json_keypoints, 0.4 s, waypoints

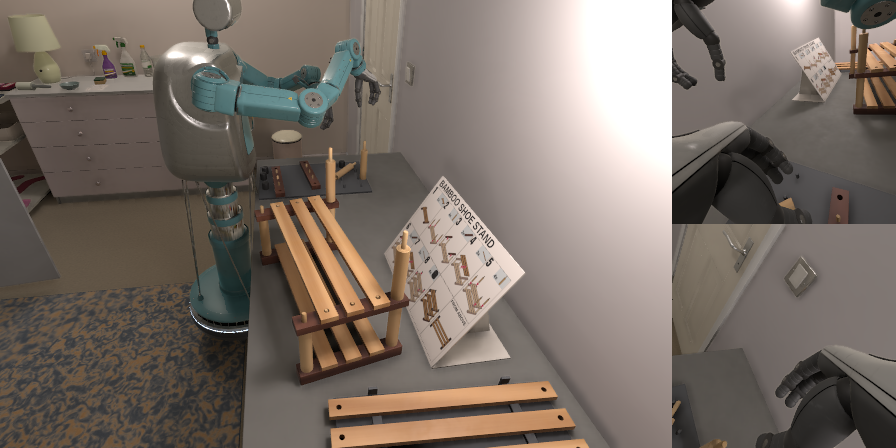R 589 14 332, 0 -1 -100, 88 48 0, 42, tips 15 18 124, 21 76 125, 4 75 125. L 408 82 228, -32 -36 -88, -75 66 0, 41, tips 15 -18 125, 21 -75 126, 4 -75 125. Base. Camera 242 -1452 767, 13 82 -55, 99 -15 0
{"right": {"points": [588.6, 14.6, 451.5, 561.4, -1.2, 331.6, 616.0, 28.5, 331.4], "thumb": [14.9, 18.2, 124.4], "index": [21.1, 75.6, 125.4], "middle": [3.8, 75.2, 125.3]}, "left": {"points": [445.7, 125.8, 333.4, 384.5, 102.7, 228.2, 430.7, 62.2, 228.2], "thumb": [14.6, -18.4, 124.6], "index": [21.4, -75.2, 125.7], "middle": [3.7, -74.6, 125.0]}, "base": [0.0, 0.0, 0.000]}

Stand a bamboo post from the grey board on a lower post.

{"right": {"points": [590.6, 10.4, 355.5, 564.0, -5.0, 235.6, 617.3, 23.9, 235.4], "thumb": [14.9, 19.1, 124.4], "index": [21.1, 74.6, 125.4], "middle": [3.8, 74.3, 125.3]}, "left": {"points": [553.2, 121.6, 220.2, 492.6, 98.1, 114.9, 537.8, 58.4, 114.9], "thumb": [15.5, -19.4, 124.6], "index": [21.4, -74.3, 125.7], "middle": [3.7, -74.7, 124.9]}, "base": [0.0, 0.2, 0.000]}
